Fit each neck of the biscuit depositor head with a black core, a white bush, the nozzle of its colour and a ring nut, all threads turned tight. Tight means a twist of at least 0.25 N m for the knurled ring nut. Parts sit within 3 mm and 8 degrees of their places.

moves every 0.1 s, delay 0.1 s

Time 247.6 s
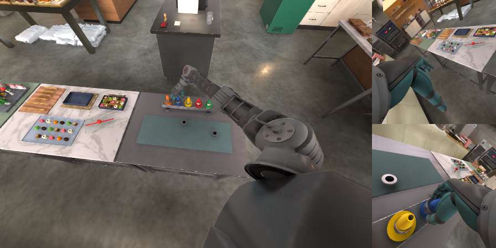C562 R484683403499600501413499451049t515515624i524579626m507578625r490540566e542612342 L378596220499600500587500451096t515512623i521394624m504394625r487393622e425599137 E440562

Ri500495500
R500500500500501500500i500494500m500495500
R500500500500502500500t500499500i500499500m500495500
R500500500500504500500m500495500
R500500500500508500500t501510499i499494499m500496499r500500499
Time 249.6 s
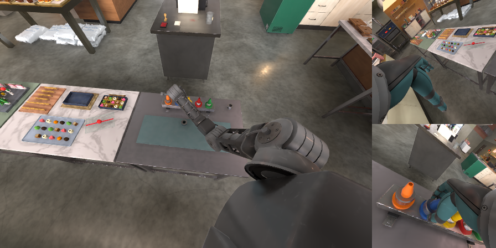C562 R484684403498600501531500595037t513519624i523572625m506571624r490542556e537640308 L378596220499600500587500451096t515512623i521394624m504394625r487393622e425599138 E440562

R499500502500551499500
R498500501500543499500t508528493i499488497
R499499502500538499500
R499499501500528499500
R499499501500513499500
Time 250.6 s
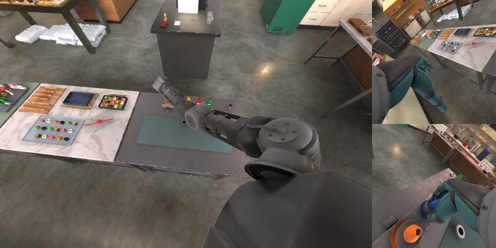C562 R484684403499600502597500524037t512519624i524572625m506571625r490543556e513618323 L378596220499600500587500451096t515512623i521394624m504394625r487393622e425599138 E440562

Rt505514498i499494499m500495499
R499499502500498500500t499500500i500499500m500499500
R499499502500493500500t500498500i500502500m500502500
R499500502499486499500t500496500i500504500m500504500
R498500501499473499500t502497500i500506500m500506500r500499502
R499500500500461500500t503498500m500506500r500499505
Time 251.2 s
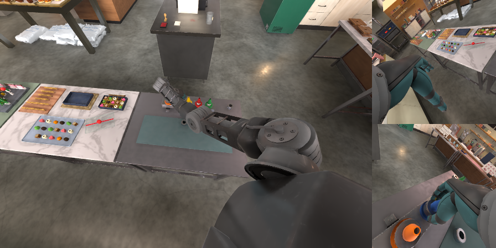C562 R484684403499600502594500534043t511515624i524573625m506573625r490543556e515621321 L378596220499600500587500451096t515512623i521394624m504394625r487393622e425599138 E440562

R501501498500454500500t503500500m500503500r500499505e543539477
R500500499500451500500t502501500r500499506
R499499501500450500500r500499505
R499500500500450500500r500499504
R500500500500450500500e550508503
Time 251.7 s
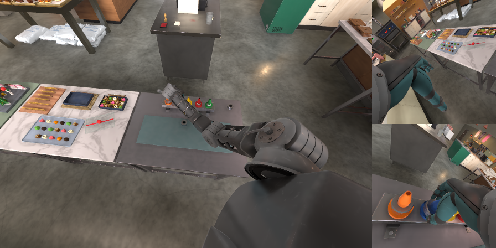C562 R484684403499600501538499593049t515515624i524578625m506578625r490541563e537639311 L378596220500600500587500451096t515512623i521394624m504394625r487393622e425599137 E440562

R500499501500450501500
R500499502500450501500r500500501
R500499501500450501500
R500499501500451501500
R500499502499452501500
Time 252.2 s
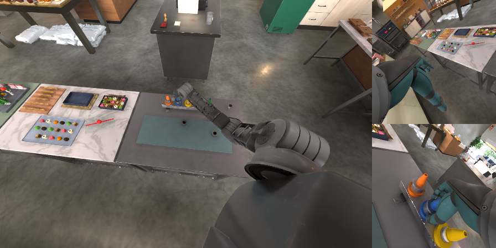C562 R483684403500600502447498585048t515515624i524578625m506578625r490540566e561639317 L378596220500600500587500451096t515512623i521394624m504394625r487393622e425599137 E440562

R500499502499454500500
R500499502499454500500
R500500501499454501500
R500499502499453501500
R500498501500457500500
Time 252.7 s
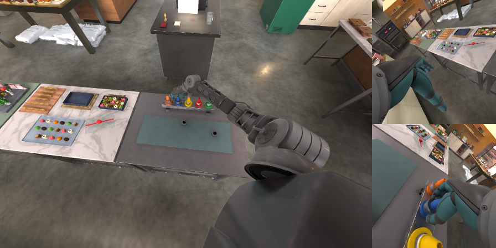C562 R483684403500600502401500514048t515515624i524578625m506578625r490541566e563627332 L378596220499600500587500451096t515512623i521394624m504394625r487393622e425599137 E440562

R499498501500465500500
R500500500500472500500
R500500500500474500500
R500499500500479500500
hold
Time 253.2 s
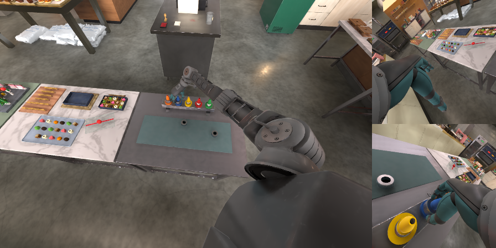C562 R484684403499600502412500452048t515515624i524578625m506578625r490541566e543613341 L378596220499600500587500451096t515512623i521394624m504394625r487393622e425599137 E440562

R501501499500497499500
hold
hold
R500500501
hold
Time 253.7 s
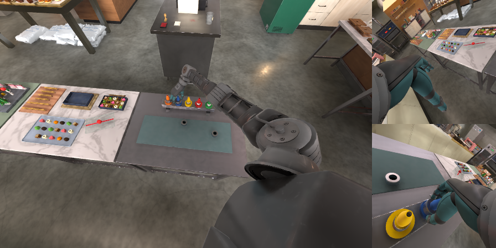C562 R483684403499600502417500444048t515515624i524578625m506578625r490541566e537609343 L378596220499600500587500451096t515512623i521394624m504394625r487393622e425599137 E440562

hold
R500500500500501500500t500505500i500495500m500496500
R500500499
R500500499500501500500i500495500m500496500
R500500500500502500500t500499500i500499500m500496500
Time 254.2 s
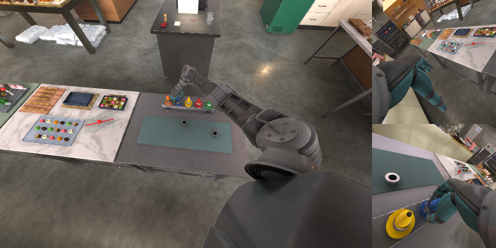C562 R484684403499600502417500445043t515518624i524575625m506575625r490541566e538609343 L378596220499600500587500451096t515512623i521394624m504394625r487393622e425599137 E440562

R500500500500504500500m500496500
R500500500500507500500t501506500i500497500m500498500
R500501501500518500500t502518497i499491498m500493498r500500498
R500501501500528500500t503528493i499486497m500488496r500500497
R501500500500533501500t503530491i498485496m500487495
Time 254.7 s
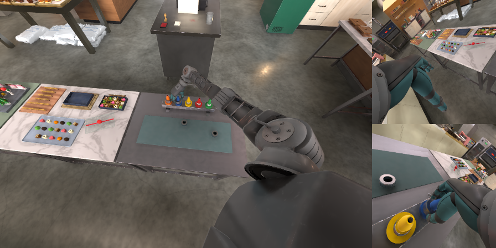C562 R483684403500600502409500458040t515518624i524573626m506573625r490541566e546615340 L378596220499600500587500451096t515512623i521394624m504394625r487393622e426599137 E440562

R500500500500540501500t503530491i498483496m500485495r500500497
R499500499500546500500t504528492m500486495r500500497e532529471
R499500500500548501500t503522495i498487497m500489497e520529468
R499500500500548501500t504525494i497485497m499488497r500500497
R499500500500548500500t505529492i497484496m499487496e500522472
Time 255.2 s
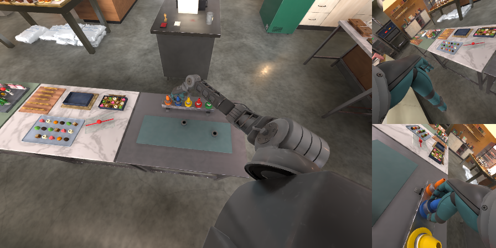C562 R483684403500600501405499531038t513520624i525572625m506572625r490541561e564630328 L378596220500600500587500451096t515512623i521394624m504394625r487393622e425599137 E440562

R499500501500549500500t505530491m499486495r500501497
R499500501500550500500m500486495
R499500501500551500500r500501498
R499500501501552500500r500501498
R499500501501553499500
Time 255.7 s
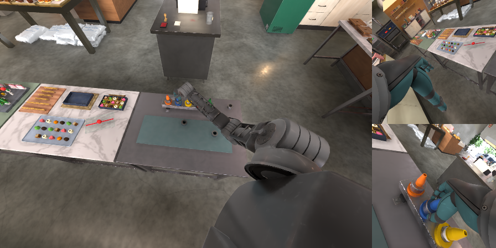C562 R483684403499600501466499594037t514519624i524572625m506571625r490542557e556640314 L378596220499600500587500451096t515512623i521394624m504394625r487393622e425599137 E440562

R499500501500550499500
R498499501500545499500
R499499501500539499500e464485510
R499499501500532499500
R499499501500526499500
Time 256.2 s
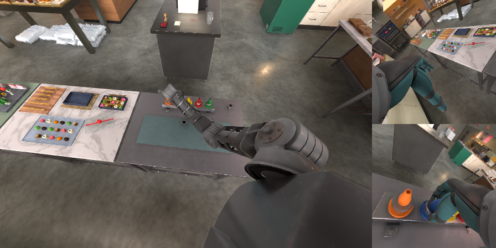C562 R484684403498600502550499587037t513519624i524572625m506571625r490542556e533638311 L378596220499600500587500451096t515512623i521394624m504394625r487393622e425599137 E440562

R499499501500521499500t507532491m500488496r500501500
R499499501499518499500
R499499501499515499500
R499499501500513500500
R500499500500512500500t512531491m500487495
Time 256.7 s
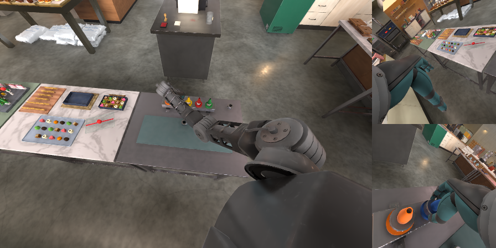C562 R484684403499600502579500562037t510519624i524571625m506572625r490543556e523631315 L378596220499600500587500451096t515512623i521394624m504394625r487393622e425599137 E440562

R500499500499512499500
R500499501499511499500
R500499501500508500500t514532491i497485496
R500499500500504500500
Rt516532491m499487496
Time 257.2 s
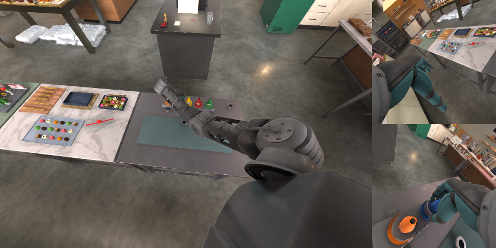C562 R484684403499600502589500546037t508520624i524571625m506571625r490543556e518626318 L378596220499600500587500451096t515512623i521394624m504394625r487393622e425599137 E440562

hold
hold
R499499501500505500500t517532490
R499499501500509500500
R499499502500511500500
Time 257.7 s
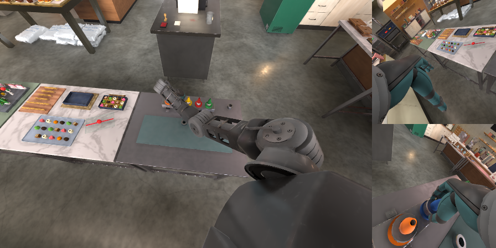C562 R484684403499600502591500542036t509520624i524571625m506571625r490543556e518625319 L378596220499600500587500451096t515512623i521394624m504394625r487393622e425599138 E440562

R499499502500511500500t518532490i497484496
R499499502499511500500
R499498501499510500500
R499498501500507500500t520532490
hold
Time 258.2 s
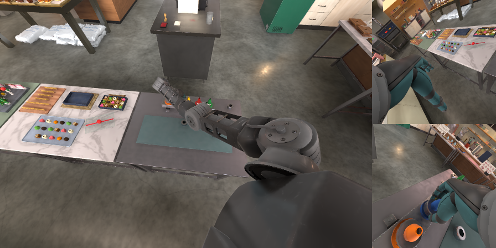C562 R484684403499600502596500526037t509520624i524571625m506572625r490543556e513618323 L378596220499600500587500451096t515512623i521394624m504394625r487393622e425599137 E440562

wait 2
Rt511517497i498492498m500493498
Rt499500500i500499500m500499500
Rt500498500i500502500m500502500
Rt501496500i500504500m500504500
Rt503491500i500511500m500510500r500499502
Rt505490500i500511500m500512500r500498506
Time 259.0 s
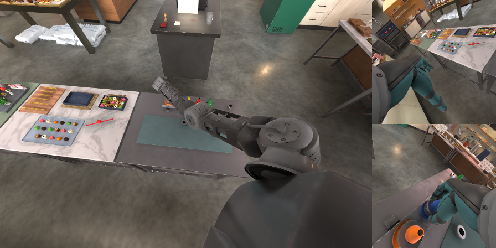C562 R484684403499600502597500525042t508517624i524573625m506574625r490543556e513616324 L378596220499600500587500451096t515512623i521394624m504394625r487393622e425599137 E440562

Rt505495500i499507500m500506500r500497507
Rr500498506
Rt502502500r500499505
R500499500
R500496500
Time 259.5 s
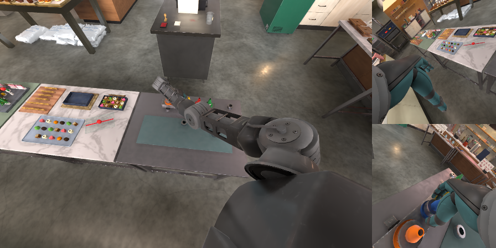C562 R484684403499600502597501524059t514510624i524583625m506583625r490540564e513616324 L378596220499600500587500451096t515512623i521394624m504394625r487393622e425599137 E440562

R500491500
R500482498500499500500
R501472496500497500500
R503472488500491500500
R506481479500485500500
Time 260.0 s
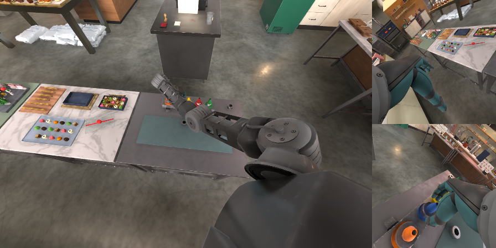C562 R484676403499600502597501526058t515510624i523583625m506583625r490540566e514620321 L378596220499600500587500451096t515512623i521394624m504394625r487393622e425599137 E440562

R509494470499479499500
R511509463499474499500
R512521458500470500500
R513528456500470500500e553533459
R512530458500471499500e561523471
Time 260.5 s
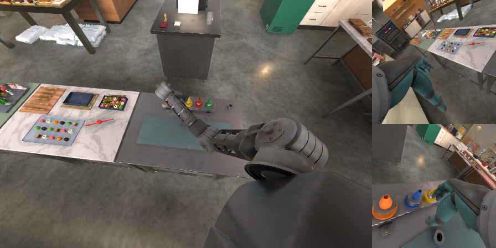C562 R489675386499600502578500563058t515510624i523583625m506583625r490540566e532641302 L378596220500600500587500451096t515512623i521394624m504394625r487393622e425599137 E440562

R511529462500471499500e568513487
R510530465499473500500e563506491
R508528472499480500500e545502490
R505524480499486500500
R502519490500493501500
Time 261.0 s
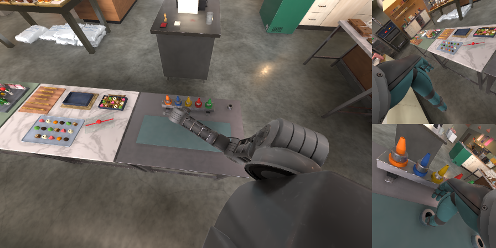C562 R494691366500600502538498592058t515510624i523583625m506583625r490540566e562648293 L378596220500600500587500451096t515512623i521394624m504394625r487393622e425599137 E440562

R502516497500497501500
R500511499
R499506500
hold
hold
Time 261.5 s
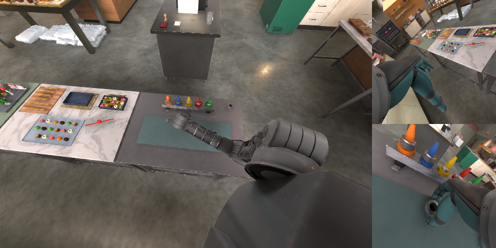C562 R495698363499600501531499595058t515510624i523583625m506583625r490540566e566648290 L378596220499600500587500451096t515512623i521394624m504394625r487393622e425599137 E440562

Rt500503500i500498500m500498500
Rt500506500i500495500m500495500
hold
Rt500505500i500495500m500495500
Rt500504500i500495500m500495500
Rt500499500i500495500m500495500
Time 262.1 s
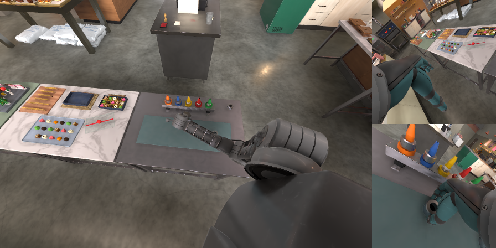C562 R495699363499600501531499595048t515516624i523578625m506578625r490540566e566648290 L378596220499600500587500451096t515512623i521394624m504394625r488393622e425599137 E440562

Ri500495500m500495500
Ri500495500m500495500
Ri500495500m500495500
Ri500495500m500499500
Rt501508500i500498500m500498499
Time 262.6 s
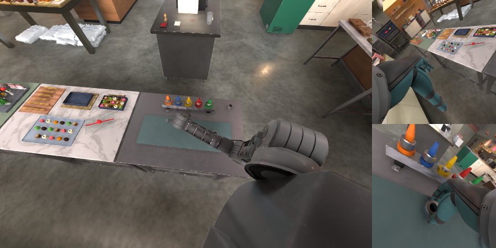C562 R495699363499600501531499595042t515514624i524571626m506571626r490540566e566648290 L378596220499600500587500451096t515512623i521394624m504394625r487393622e425599137 E440562

Rt501517498i499495499m500495498r500500498
Rt502524496i499492498m500490497r500500497
R501496501i499490497
R501490502t502523495i499488497m500488496r500500497
R501479508500496500500r500500497
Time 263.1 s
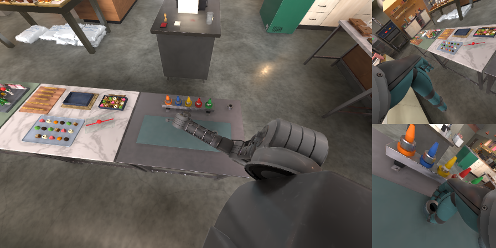C562 R495697363499600501531499595039t515517624i524570626m506571625r490540563e566648290 L378596220499600500587500451096t515512623i521394624m504394625r487393622e425599137 E440562

R502469516500490500500
R505462525500485500500r500500497
R507459531500481500500e520487529
R508459535500479500500r500501497
R508459536500478500500
